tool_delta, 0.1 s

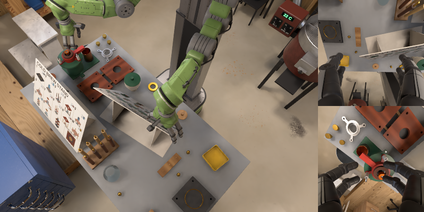R -432 983 843, 0 100 1, -5 1 -100, 53, tips 18 -35 136, 18 34 134, -18 34 134, -18 -34 134. L 45 875 325, 0 100 0, -70 0 72, 126, tips 18 74 147, 18 -74 147, -18 -74 147, -18 74 147. Base. Camera 1188, 2 90 43, 100 -3 0

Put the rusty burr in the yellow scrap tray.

R473520498499500482501t500500500i500500500m500499499r500500500 L500500500 B500500500
